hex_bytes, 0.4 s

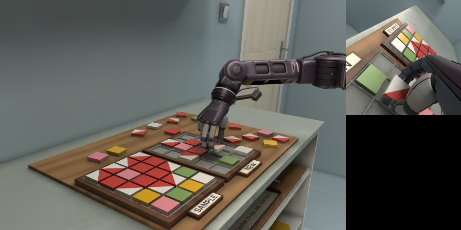R 119 302 790, 0 100 0, -60 0 -80, 36, tips 13 14 105, 20 62 105, 6 62 105, -8 35 48, -18 34 44. Base. Camera 360, 1 27 96, 100 -4 0

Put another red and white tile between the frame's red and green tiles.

80281383A7FB7FF7EFBD4800800800800800800800800800800800800800800800800800800
